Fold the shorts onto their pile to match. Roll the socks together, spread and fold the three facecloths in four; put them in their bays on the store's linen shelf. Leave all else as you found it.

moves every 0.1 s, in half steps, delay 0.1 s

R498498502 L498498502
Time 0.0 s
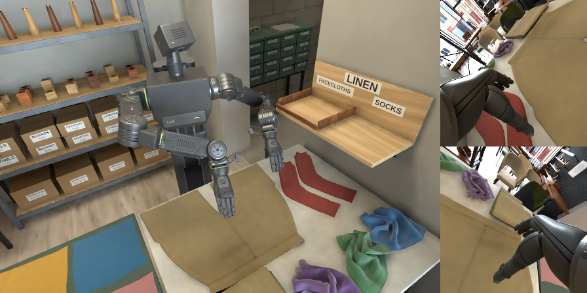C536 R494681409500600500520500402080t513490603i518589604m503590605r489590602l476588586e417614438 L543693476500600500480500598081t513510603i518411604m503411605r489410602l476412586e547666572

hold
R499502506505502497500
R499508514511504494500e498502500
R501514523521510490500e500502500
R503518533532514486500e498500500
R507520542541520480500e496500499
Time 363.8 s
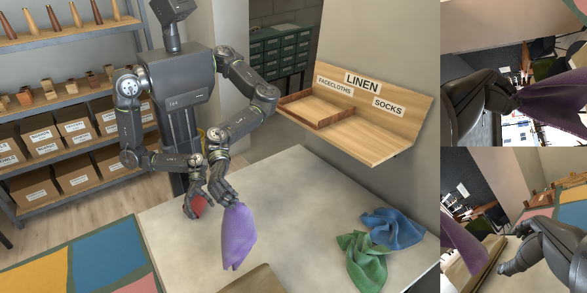C536 R471680403555538425419500441065t512500604i518578606m503578605r490579602l477578591e396666472 L498633367559551437560524576002t515466603i518451605m504451605r489456602l477455591e535610470

R529500490t500502500i500498500m500498500r500498500l500501500e542508515
R547502480t501505501m500499500e566510525
R561504472t500502500i500499500m500498500r500498500l499500500e580508526
R565506467t500503500m500499500r500498500l500499500e584502510
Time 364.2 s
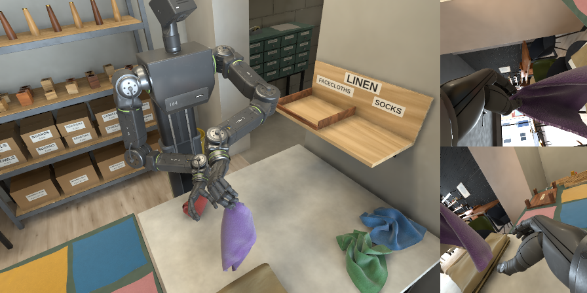C536 R477681400554538425419500441060t513503605i518576605m503577605r490577602l477578591e404667475 L498633367559551437560524576002t515466603i518451605m504451605r489456602l477455591e535610470

R565508465500498500500t500507500i500497500m500498500r500497500l500498501
R560508462t500499500i500501500m500500499
R556510459t500504500i500497500m500498500
R551512454t500498500i500498500m500498500
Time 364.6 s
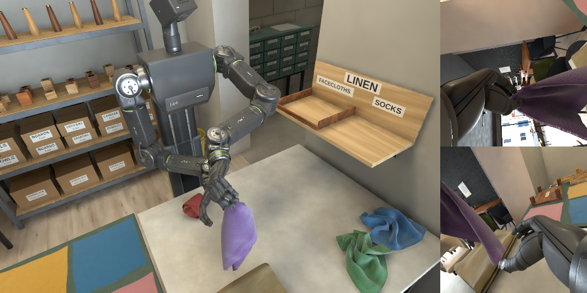C536 R487682395555537425419500441057t513506605i518576606m503576605r490574602l477576591e413667474 L498633367559551437560524576002t515466603i518451605m504451605r489456602l477455591e535610470

R550516451t500502500i500499500m500499500r500499500l500499500
R546522449t500508499i500496500m500497500e551478446
R542526450t500501500i500499500m500499500e547474437
R532524456t500497500e536474438
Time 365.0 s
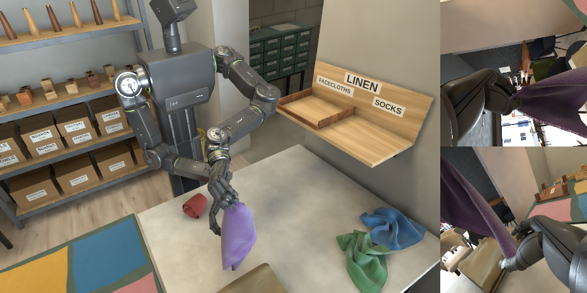C536 R495685387555537425420500441049t513511605i518572606m503573605r490573602l477575591e422664468 L498633367559551437560524576002t515466603i518451605m504451605r489456602l477455591e535610470

R520518463e527476451
R511510478
R504504491
hold
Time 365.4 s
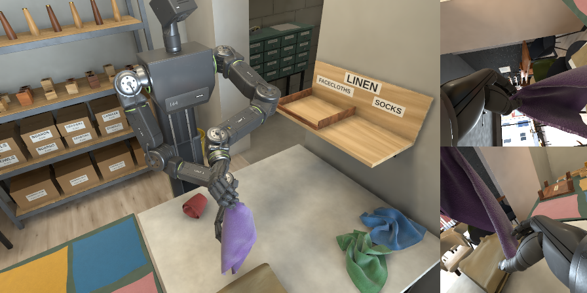C536 R499688381555537425419500441054t513506605i518573606m503573605r490573602l477575591e427660459 L498633367559551437560524576002t515466603i518451605m504451605r489456602l477455591e535610470

hold
hold
hold
hold
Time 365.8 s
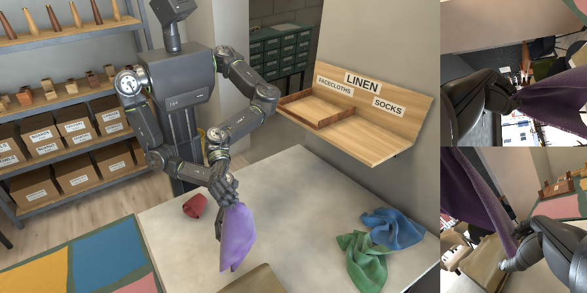C536 R499688381555538425420500441054t513506605i518573606m503573605r490573602l477575591e427660459 L498633367559551437560524576002t515466603i518451605m504451605r489456602l477455591e535610470

hold
hold
hold
hold
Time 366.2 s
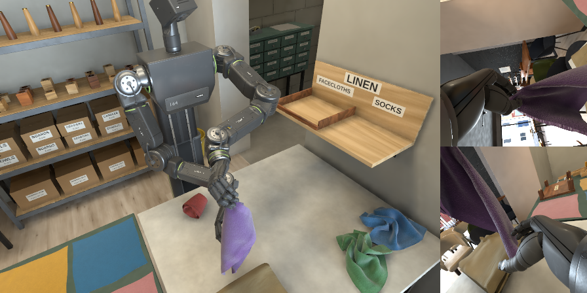C536 R499688381555538425420500441054t513506605i518573606m503573605r490573602l477575591e427660459 L498633367559551437560524576002t515466603i518451605m504451605r489456602l477455591e535610470

hold
hold
hold
hold
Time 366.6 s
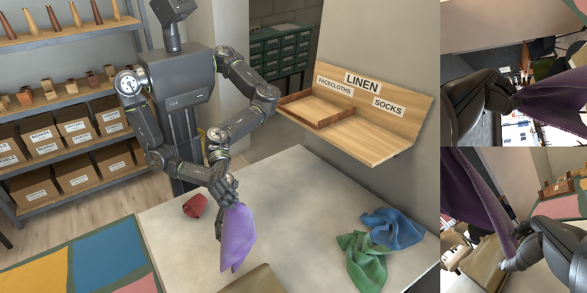C536 R499688381555538425420500441054t513506605i518573606m503573605r490573602l477575591e427660459 L498633367559551437560524576002t515466603i518451605m504451605r489456602l477455591e535610470

hold
hold
hold
hold
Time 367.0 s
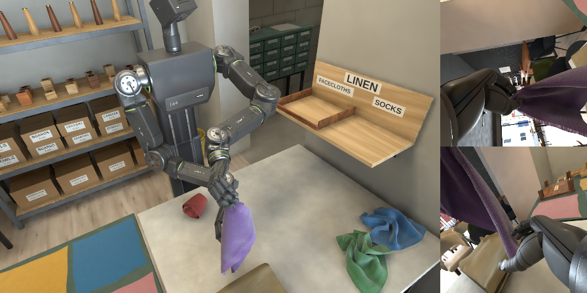C536 R499688381555538425420500441054t513506605i518573606m503573605r490573602l477575591e427660459 L498633367559551437560524576002t515466603i518451605m504451605r489456602l477455591e535610470

hold
hold
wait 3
R498498500500504500500t500498500i500502500m500502500r500502500
R494498499500508500500t500496500i500504500m500504500r500503500l500501500e509494488
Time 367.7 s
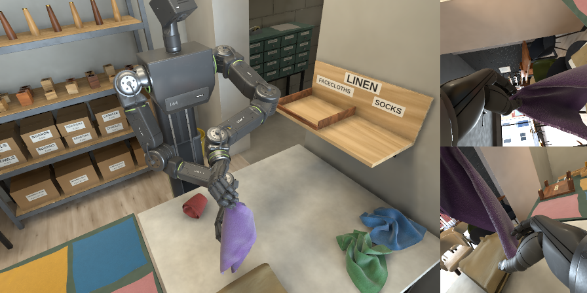C536 R499688381555538425420500441054t513506605i518573606m503573605r490573602l477575591e427660459 L498633367559551437560524576002t515466603i518451605m504451605r489456602l477455591e535610470

R493498496500512500500t500494500i500505500m500505500r500505500l500503499e514490483
R491498496500514500500t500497500i500503500m500503500r500503500l500503499e516488481
R491500494500516500500t500494500i500506500m500506500r500506500l500506497e520486482
R489500494500518500500t500496500i500504500m500504500r500504500l500504498e524484483
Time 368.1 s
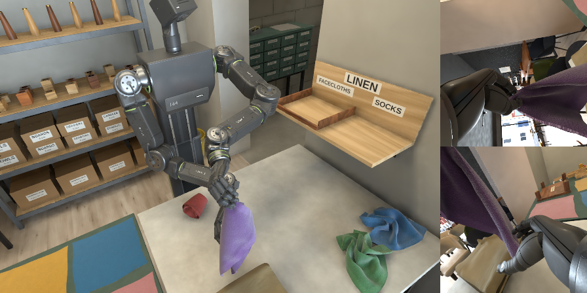C536 R498688380551538423417500445063t512501605i518577606m503577605r490578602l477577591e429659458 L498633367559551437560524576002t515466603i518451605m504451605r489456602l477455591e535610470

R490498492500520500500t500493499i500507499m500507500r500508500l500506497e527486488
R489498494500518500500t500497500i500503500m500504500r500504500l500502500e530486494
R491498494500516500500t500495499i500505499m500505500r500505500l500503499e528490502
R492498498500512500500l500502499e525492508
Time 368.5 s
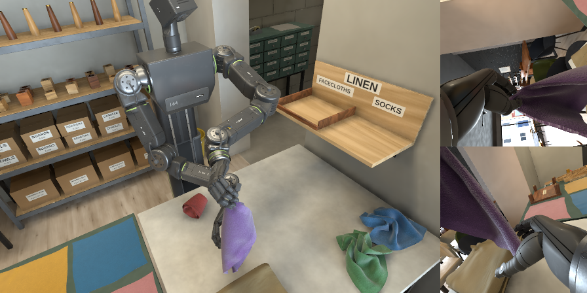C536 R496688378542538417411500455078t512494604i518585605m503585605r490585602l477584588e433657456 L498633367559551437560524576002t515466603i518451605m504451605r489456602l477455591e535610470

Rl500503499
Ri500501500m500501500
hold
hold
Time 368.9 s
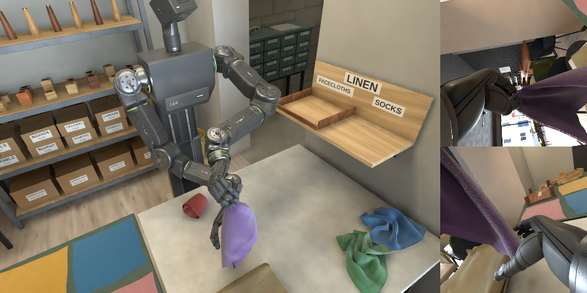C536 R495688378539538416409500458080t512492604i518588605m503587605r490588602l477586587e435657457 L498633367559551437560524576002t515466603i518451605m504451605r489456602l477455591e535610470

hold
hold
hold
hold
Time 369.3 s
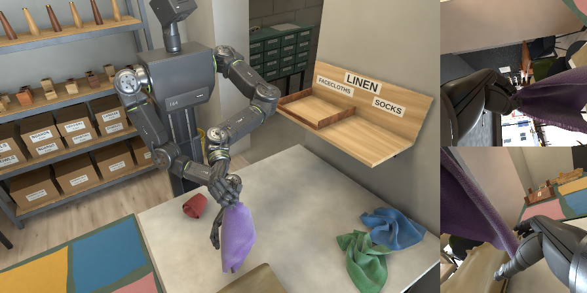C536 R495689378539538416409500458080t512492604i518587605m503587605r490588602l477587586e435657457 L498633367559551437560524576002t515466603i518451605m504451605r489456602l477455591e535610470

hold
hold
hold
hold
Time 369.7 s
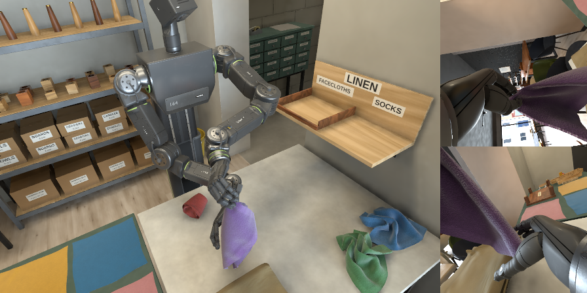C536 R495689378539538416409500458080t512492604i518587605m503587605r490588602l477587586e435657457 L498633367559551437560524576002t515466603i518451605m504451605r489456602l477455591e535610470

hold
hold
hold
hold
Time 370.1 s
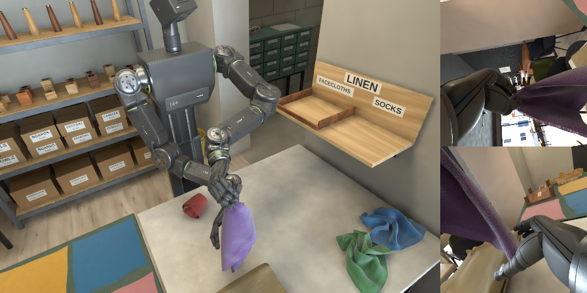C536 R495689378539538416409500458080t512492604i518587605m503587605r490588602l477587586e435657457 L498633367559551437560524576002t515466603i518451605m504451605r489456602l477455591e535610470

hold
hold
hold
hold
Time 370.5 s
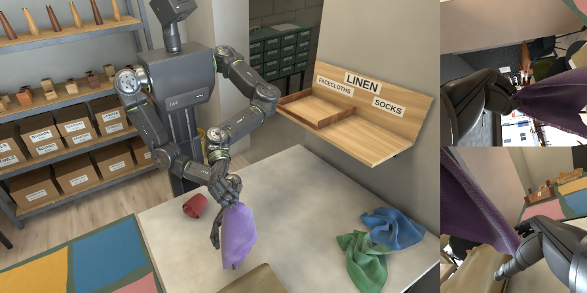C536 R495689378539538416409500458080t512492604i518587605m503587605r490588602l477587586e435657457 L498633367559551437560524576002t515466603i518451605m504451605r489456602l477455591e535610470

hold
hold
hold
hold
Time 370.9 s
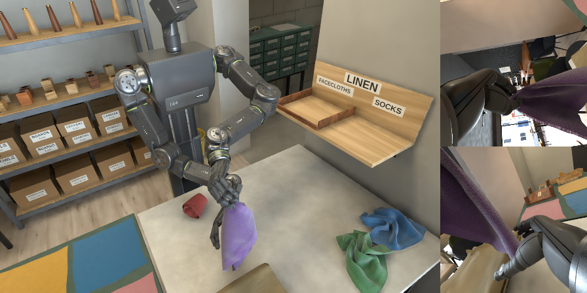C536 R495689378539538416409500458080t512492604i518587605m503587605r490588602l477587586e435657457 L498633367559551437560524576002t515466603i518451605m504451605r489456602l477455591e535610470

hold
hold
hold
hold
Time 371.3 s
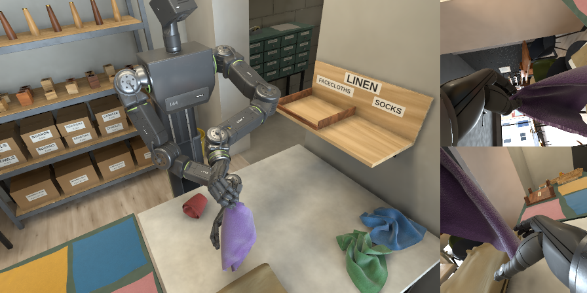C536 R495689378539538416409500458080t512492604i518587605m503587605r490588602l477587586e435657457 L498633367559551437560524576002t515466603i518451605m504451605r489456602l477455591e535610470

hold
hold
hold
hold
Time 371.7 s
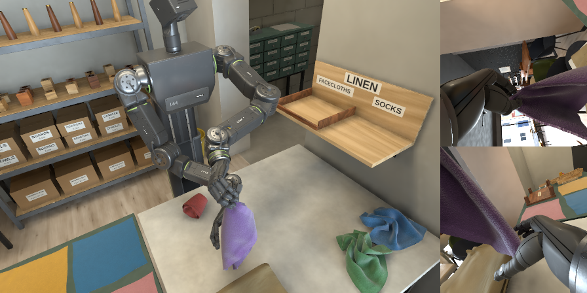C536 R495689378539538416409500458080t512492604i518587605m503587605r490588602l477587586e435657457 L498633367559551437560524576002t515466603i518451605m504451605r489456602l477455591e535610470

hold
hold
hold
hold
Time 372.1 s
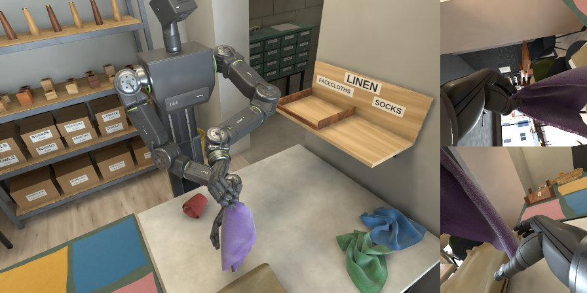C536 R495689378539538416409500458080t512492604i518587605m503587605r490588602l477587586e435657457 L498633367559551437560524576002t515466603i518451605m504451605r489456602l477455591e535610470

hold
hold
hold
hold
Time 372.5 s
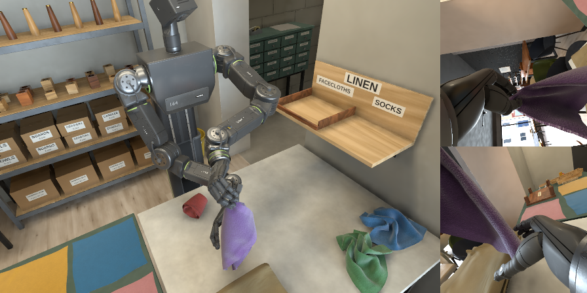C536 R495689378539538416409500458080t512492604i518587605m503587605r490588602l477587586e435657457 L498633367559551437560524576002t515466603i518451605m504451605r489456602l477455591e535610470

R498498502t500502501i500498501m500498500r500498500l500499501
R496498501500498500500t500505501i500495501l500499500
R494498501498496500500m500495500r500496500l500498501e487500487
R492498500t500505501i500499500m500499500r500495500l500496502e481502484
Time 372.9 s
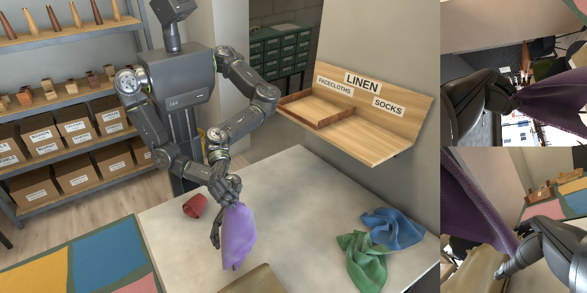C536 R495688378539538416409500458077t512495605i518584606m503586605r490586602l477585587e434657457 L498633367559551437560524576002t515466603i518451605m504451605r489456602l477455591e535610470

R490498500500496500500t500509501i500497501m500498500r500495500l500497502e479502485
R491498502500494500500t500503500i500496500m500496500l500496502
R491496502500494500500t500501499m500495500r500496500l500496502
R491496502500494500500t500502499i500492499m500493500r500496500e486506507
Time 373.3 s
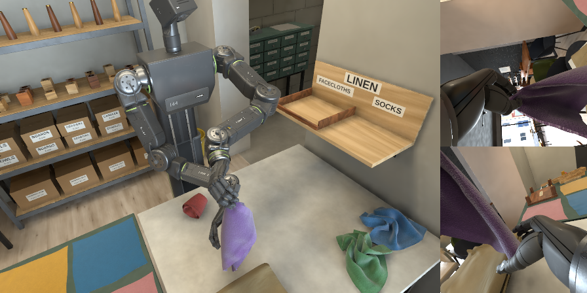C536 R493688378541537417410500456066t512501605i518579606m503581605r490580602l477580590e430658455 L498633367559551437560524576002t515466603i518451605m504451605r489456602l477455591e535610470

R491498502500494500500t500502499i500492499r500496500l500496501e489508512
R491498502t500506500i500496500m500493500r500494500l500496501e491508514
R491498504500494500500t500505500i500496500r500496500l500494501e491508514
R491498504t500505500i500495500m500495500r500494500l500494500e491508514
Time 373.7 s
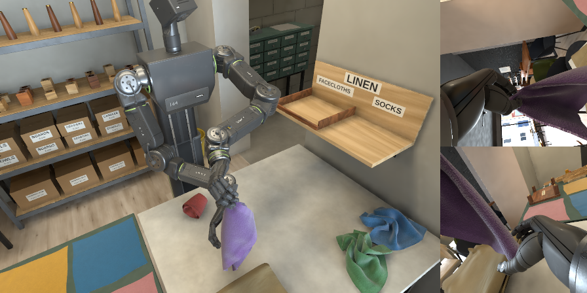C536 R493688378544538418412500453057t513504604i518572605m503575605r490575602l477575592e429659457 L498633367559551437560524576002t515466603i518451605m504451605r489456602l477455591e535610470

R493498505498494500500t500504500i500496500m500495500r500495500e493508515
R493498505498494500500t500507500i500495500m500495500r500493500l500496500e493508515
R493498505t500505500i500495500m500495500l500495500
R491498504500494500500t500506500i500495500m500495500r500495500l500495500
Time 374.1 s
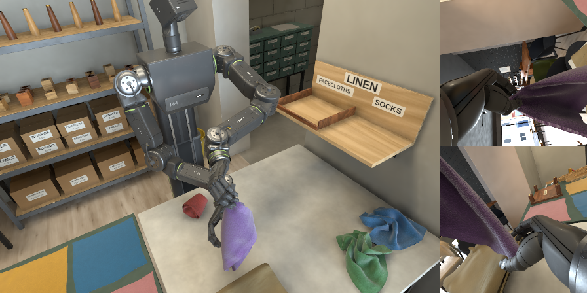C536 R492688378546537419413500450045t512510604i518567606m503569605r490568602l477568592e427660459 L498633367559551437560524576002t515466603i518451605m504451605r489456602l477455591e535610470

R492498507i500494500m500495500r500495500l500496500
R492498507500494500500t500504500i500494500m500495500r500495500l500495500
Rt500504500m500495500r500494500
Rt500504500m500495500
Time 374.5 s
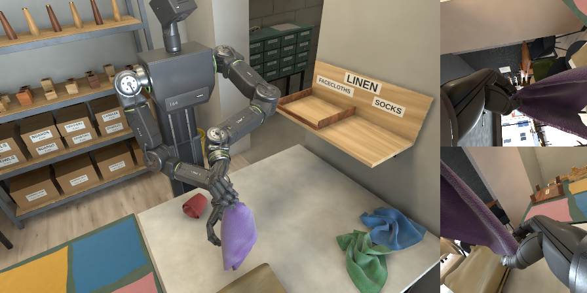C536 R490688379549537421415500448031t513516604i518559606m503562605r490561602l477561592e424662461 L498633367559551437560524576002t515466603i518451605m504451605r489456602l477455591e535610470

R497498503500498500500t500502500m500499500
Rt501506499i500495499m500498499r500494500l500494500
Rt501512497i500491498m500497499r500494500
Rt501515496i500490498m500495499l500495500
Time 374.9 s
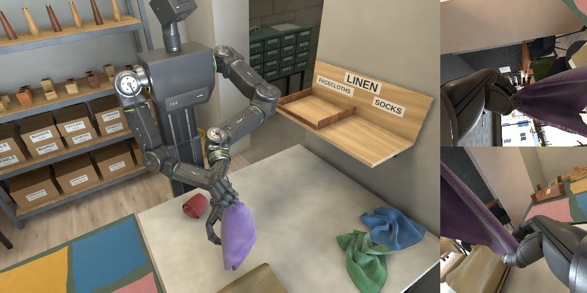C536 R490688379550538422415500447023t513521604i518555605m503558605r490555603l477557592e423662461 L498633367559551437560524576002t515466603i518451605m504451605r489456602l477455591e535610470

Rt500510498i500494499r500497500l500497500
Rt500502500i500498500r500497500l500497500
Rt500497501r500496500l500497500
Rt500496501l500497500
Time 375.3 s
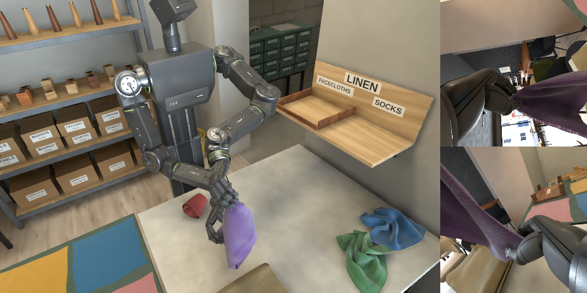C536 R490688379550538422416500447008t513531602i518549604m503554604r490551603l477552592e423662461 L498633367559551437560524576002t515466603i518451605m504451605r489456602l477455591e535610470

Ri500500501m500500501
Rt500497501i500501501
Rt500497501r500499500
Rm500499500l500499500
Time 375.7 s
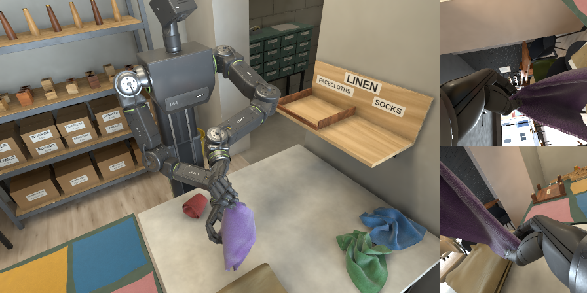C536 R490688379550538422416500447012t513527603i518550605m503554605r490548602l477550592e423662461 L498633367559551437560524576002t515466603i518451605m504451605r489456602l477455591e535610470

Rr500498500
Rl500499500
hold
hold
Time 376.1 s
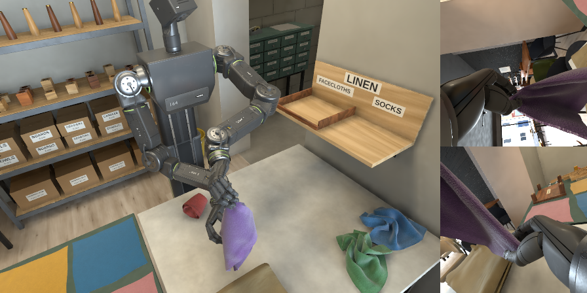C536 R490688379550538422416500447013t513525604i518550605m503553605r490546603l477549592e423662461 L498633367559551437560524576002t515466603i518451605m504451605r489456602l477455591e535610470

hold
hold
hold
hold
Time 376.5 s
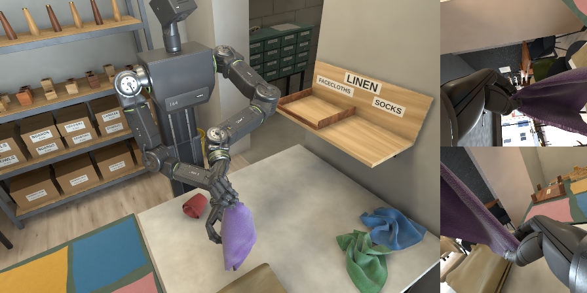C536 R490688379550538422416500447013t513525604i518550605m503553605r490546602l477548592e423662461 L498633367559551437560524576002t515466603i518451605m504451605r489456602l477455591e535610470

hold
hold
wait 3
Rt500499500i500501500r500502500l500501500
Rt499500501r500506500l500505500
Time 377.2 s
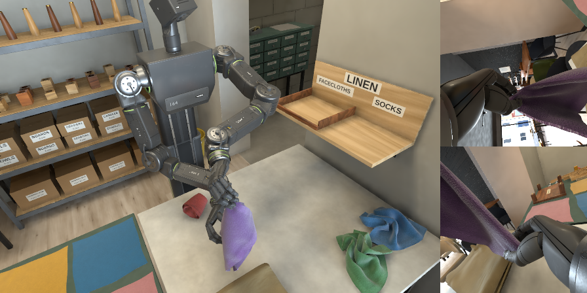C536 R490688379550538422416500447013t513525604i518550605m503553605r490546602l477548592e423662461 L498633367559551437560524576002t515466603i518451605m504451605r489456602l477455591e535610470

Ri500499500r500503500l500503500
Rt500506499i500496499m500499500r500498500l500498500
Rt501512496i500493498m500497499r500495500
Rt501513496i499493498m500496499l500496500
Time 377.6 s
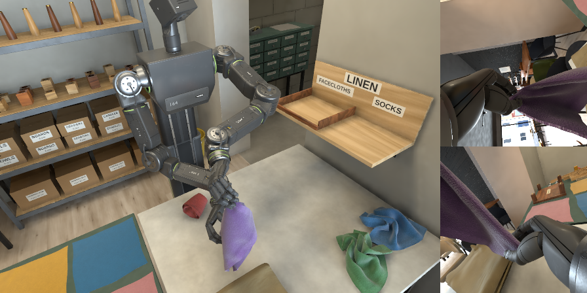C536 R490688379550538422416500447007t513530603i518547604m503552605r490547603l477549592e423662461 L498633367559551437560524576002t515466603i518451605m504451605r489456602l477455591e535610470

hold
hold
Rt501509497i500494498m500498499r500499500l500499500
Rl500499500
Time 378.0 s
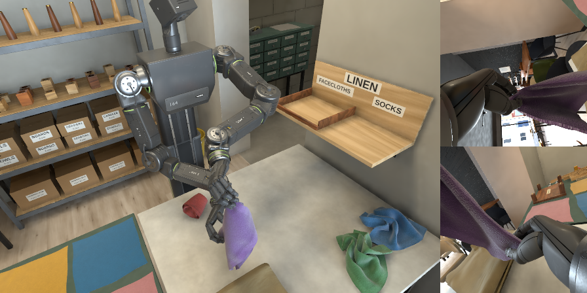C536 R490688379550538422415500447005t512531603i517547605m503550604r490545603l477547592e423662461 L498633367559551437560524576002t515466603i518451605m504451605r489456602l477455591e535610470

Rm500498500r500499500
Rl500499500
Rm500498500
Rt501510497i500493498m500498499r500499500
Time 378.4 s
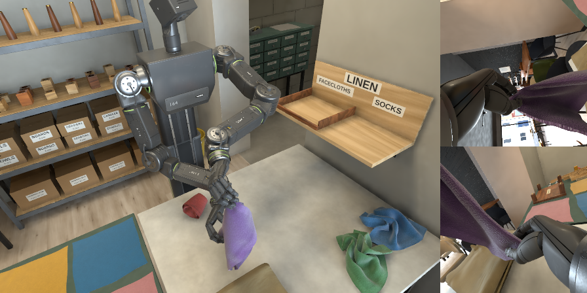C536 R490688379550538422415500447004t513531603i517547605m503549605r490545603l476546592e423662461 L498633367559551437560524576002t515466603i518451605m504451605r489456602l477455591e535610470

Rl500499500
Rm500498499
Rm500497500r500498499
Ri499492497
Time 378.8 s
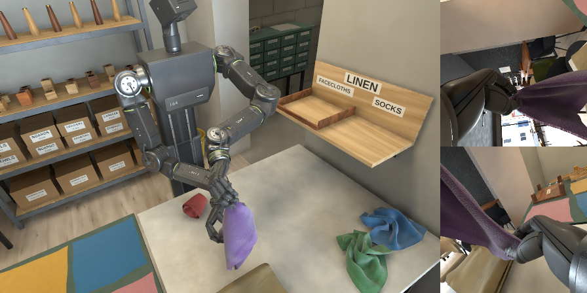C536 R490688379550538422415500447004t513531603i518547605m503549605r490544603l476545592e423662461 L498633367559551437560524576002t515466603i518451605m504451605r489456602l477455591e535610470

Rt501511496l500499500
Rr500499500
hold
hold
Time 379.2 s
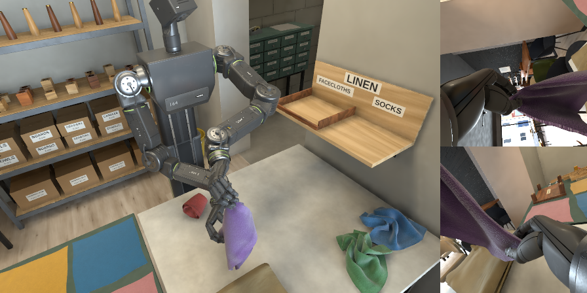C536 R490688379550538422415500447004t513531604i518547605m503548605r490543602l476544592e423662461 L498633367559551437560524576002t515466603i518451605m504451605r489456602l477455591e535610470

hold
hold
hold
hold
hold
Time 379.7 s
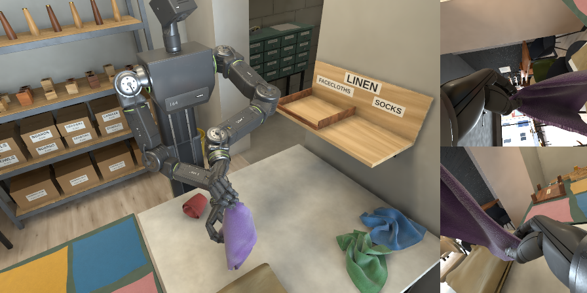C536 R490688379550538422415500447004t513531604i518547605m503548605r490543602l476544592e423662461 L498633367559551437560524576002t515466603i518451605m504451605r489456602l477455591e535610470

R490496500499496506500 L503498505499500504500
R480492496499490512500 L507498506500498510500
R469488493498484520500 L512498509500496516500
R461484489498480526500 L516498510500494520500
R455480488497478530500 L518500512499492524500
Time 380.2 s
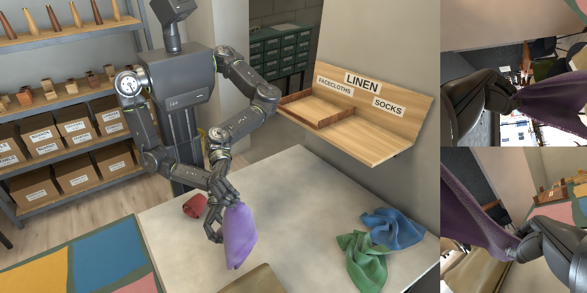C536 R487687378551541424419494442004t513531604i518547605m503548605r490542602l476544592e417663460 L499633367557554438558527577002t515466603i518451605m504450605r489456602l477455591e536611471

R454478486497478532500 L520500513499492524500
R456476486497478534500 L518500512499490524500e514508511
R456476486497478534500 L520502513501490525500
R458474487497476532500 L518504512501492525500
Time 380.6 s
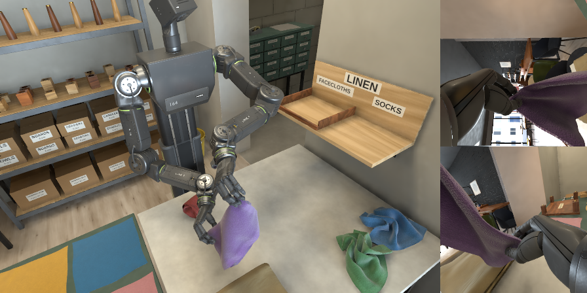C536 R481685376552548429427481434004t513531604i518547605m503548605r490542602l476544592e409663458 L502633369552560440551534579002t515466603i518451605m504450605r489456602l477455591e538613473

R458472487497476532500 L515506514498492526500
R460470485497476532500e435478467 L515508514498492526500
R460470485497478532500e436474465 L513510513499492524500
R460470485497478532500 L513510513499492524500
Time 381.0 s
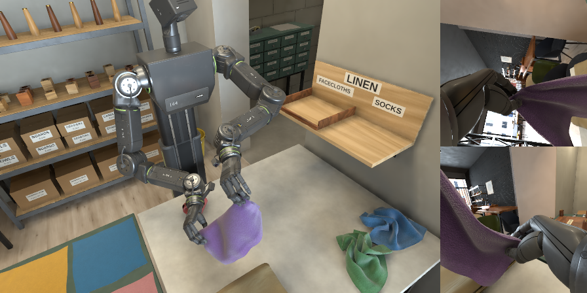C536 R473681374551558436443467425004t514531604i518547605m503548605r490542602l476544592e396660453 L505635371545568442541542581003t515466603i518451605m504450605r489456602l477455591e541616476

R462468486497478532500 L513512513499492524500
R464466486497476532500 L513512513499492524500
R466464486497476534500 L512512513501492525500
R466464486497476534500 L509514514501490525500
